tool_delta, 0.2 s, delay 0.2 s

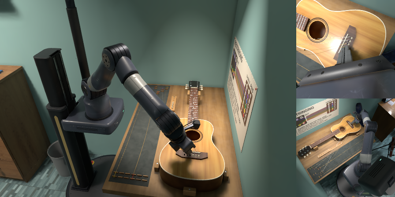R 138 698 674, 39 89 24, 52 0 -86, 1. Base. Camera 816, -2 54 84, 100 4 0

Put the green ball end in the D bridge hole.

R495500509500500500499 B500500500
